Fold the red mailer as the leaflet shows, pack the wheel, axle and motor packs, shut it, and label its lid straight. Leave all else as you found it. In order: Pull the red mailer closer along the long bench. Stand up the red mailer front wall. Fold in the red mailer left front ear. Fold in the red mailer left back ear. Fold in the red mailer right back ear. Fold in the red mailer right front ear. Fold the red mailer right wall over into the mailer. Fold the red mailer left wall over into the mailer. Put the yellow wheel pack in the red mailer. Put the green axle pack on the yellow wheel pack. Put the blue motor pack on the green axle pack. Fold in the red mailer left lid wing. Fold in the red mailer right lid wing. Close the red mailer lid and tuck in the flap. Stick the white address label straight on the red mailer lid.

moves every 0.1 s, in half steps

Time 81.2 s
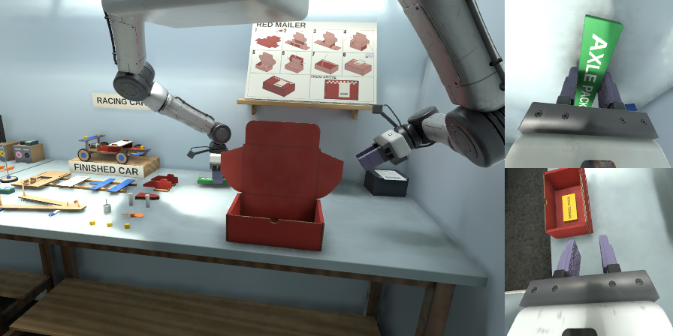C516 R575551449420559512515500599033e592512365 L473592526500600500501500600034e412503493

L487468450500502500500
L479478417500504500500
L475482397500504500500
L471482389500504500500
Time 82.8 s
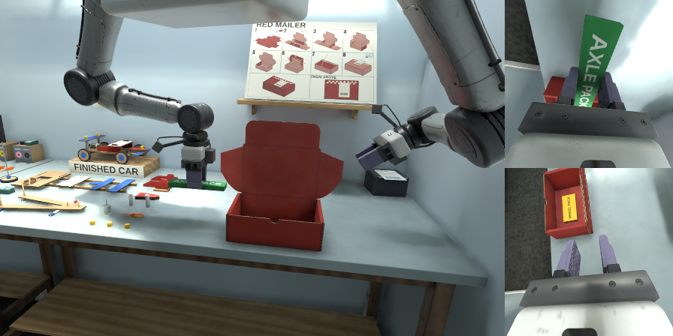C516 R575551449420559512515500599033e592512365 L468571449500600500512500599034e392509472

L603500461498502500500
L611502463498504500500
L612502467
L613504473
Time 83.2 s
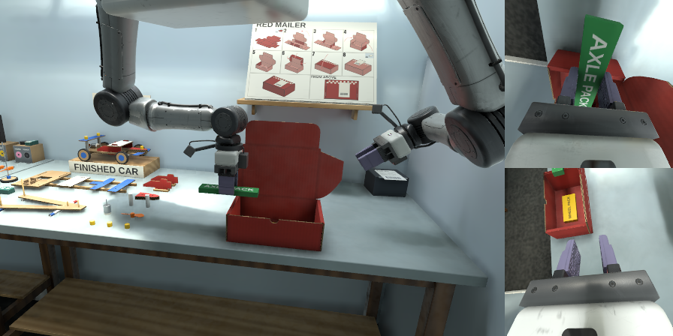C516 R575551449420559512515500599033e592512365 L491571441500600500514501599034e414520466

L614508479
L615510483
L607508484e605510483
L567504490
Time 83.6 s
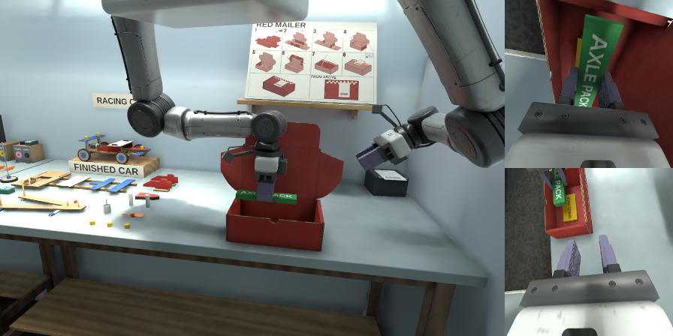C516 R575551449420559512515500599033e592512365 L515573436500600499514501599034e438525461

L522500498
hold
L496500501
L502504500
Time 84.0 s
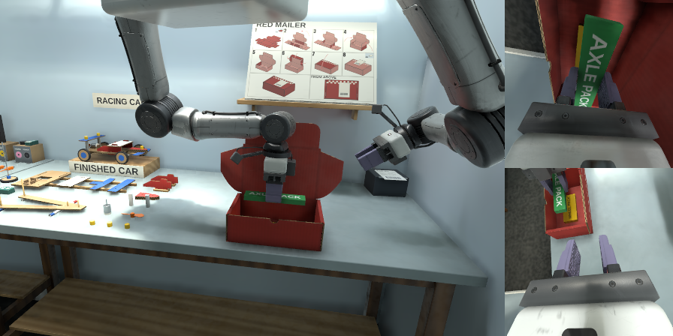C516 R575551449420559512515500599033e592512365 L518573436500600500514501599034e441525461

L506528499
L508554499500502500500
L508566499
L504564499
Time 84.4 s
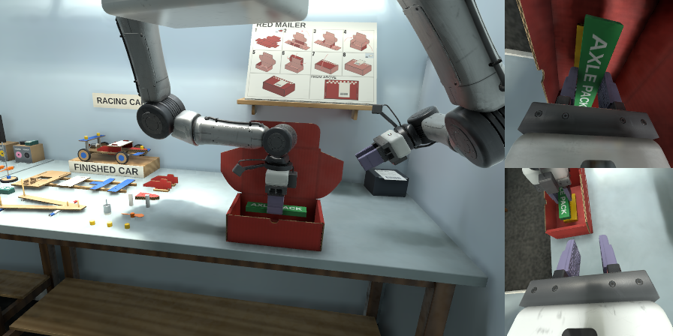C516 R575551449420559512515500599033e592513365 L520583436500600500515501599034e442526459

L500556500
L498542498500500500513
L500522498
L502508500
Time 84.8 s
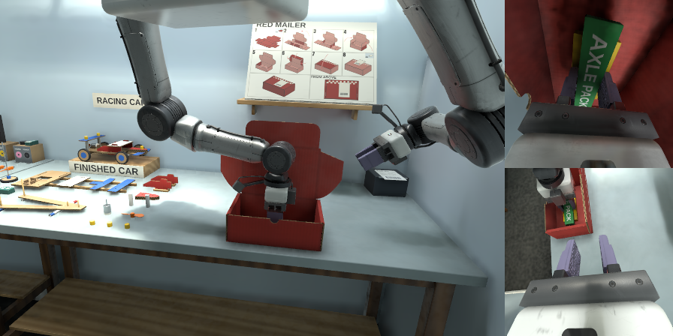C516 R575551449420559512515500599033e592512365 L520592436499600500515501599034e443526457

hold
hold
hold
hold
hold
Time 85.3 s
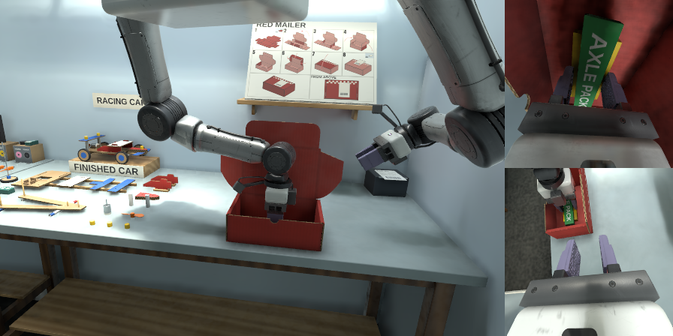C516 R575551449420559512515500599033e592512365 L520592436500600500515500599047e444526457

L496452501
L492408501
L476410504
L454438506
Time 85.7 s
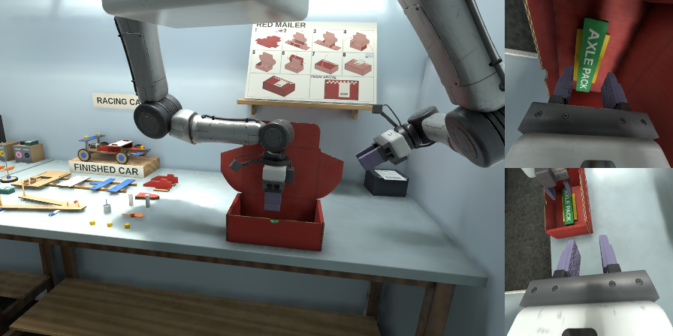C516 R575550449420559512515500599033e592512365 L517577436500600500515500599047e440526460

L422462506e427490526
L396474511500498500503e402484528
L377484519502494500500
L372490524502486498505
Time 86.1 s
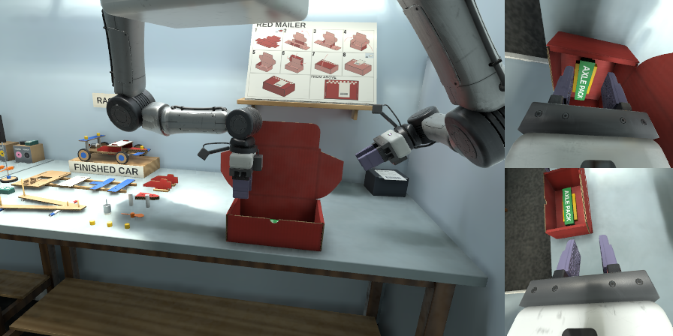C516 R575550449420559512515500599033e592512365 L494571439501600500512500599047e420522465

L372494532499476496500
L377498541499466494506
L389502551501458494500
L405506558502456491503
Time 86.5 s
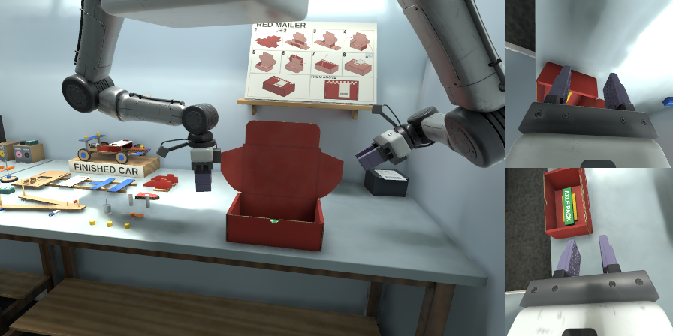C516 R575551449420559512515500599033e592512365 L469571449505600501485500599057e392511467

L432512572502454491500
L457520585502454491500e454456515
L486528600505452493500e483476517
L505534613505450493500
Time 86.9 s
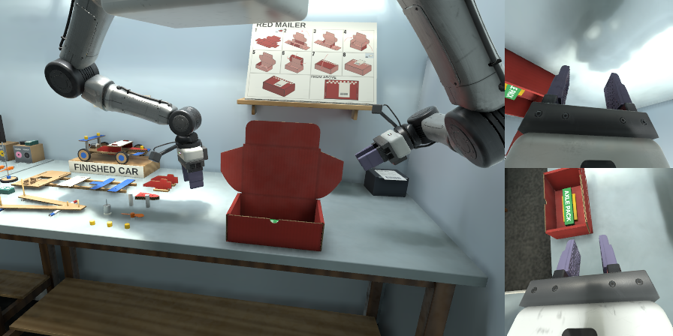C516 R575551449420559512515500599033e592512365 L462576468510599506452499588057e380502469

L516538621505448493500
L522538622507446493500
L534532620509444492500
L549524611509440494500
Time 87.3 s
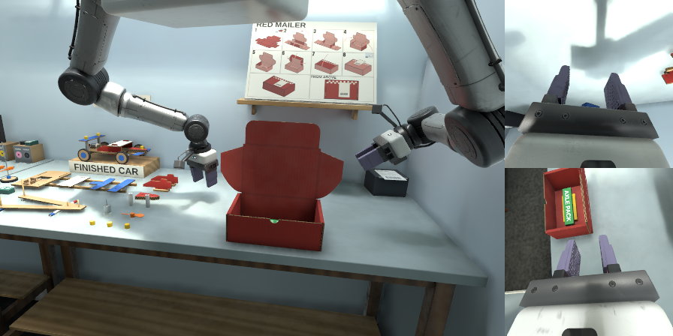C516 R575551449420559512515500599033e592512365 L467583494511598515421499561057e387506471

L570516603511436496500
L585512596514434497500e606554503
L592508593516432497500e623548506
L596506592516430499500e637540505
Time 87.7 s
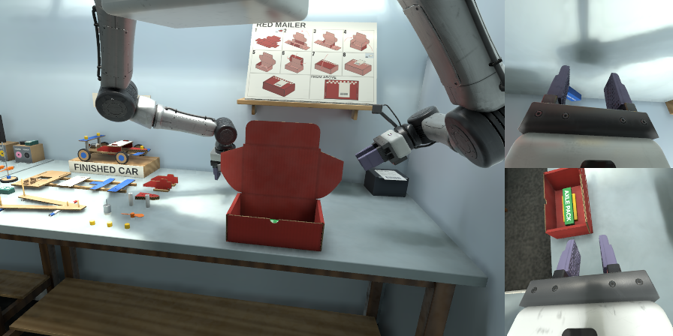C516 R575550449420559512515500599033e592512365 L485586515502596528401498516057e408516471

L598506592514430499500e650528509
L595504586514432499500e655512516
L581502575512442500500
L563502555510456498500
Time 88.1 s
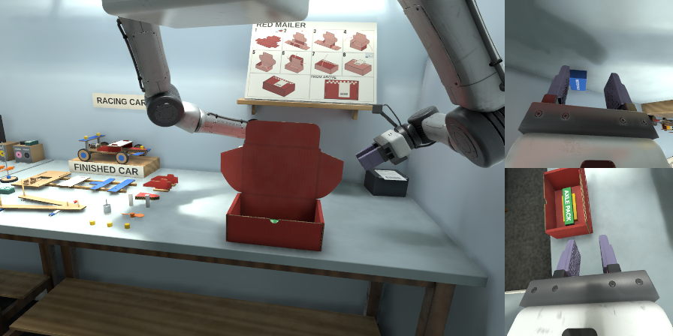C516 R575550449420559512515500599033e592513365 L503587532489593534405499470057e439519474

L534500530506476499500
hold
hold
hold
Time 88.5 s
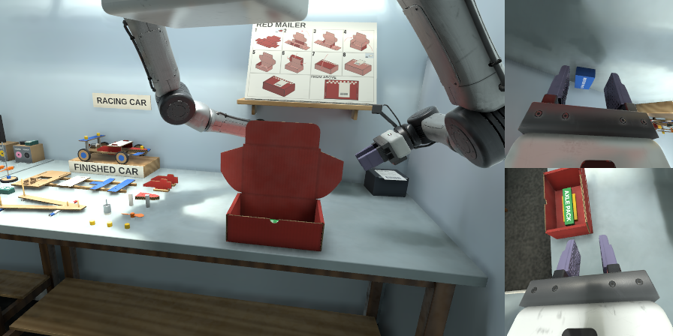C516 R575551449420559512515500599033e592513365 L505587535487593534407500463057e447518476

hold
L502500500
L498506509
L491514526
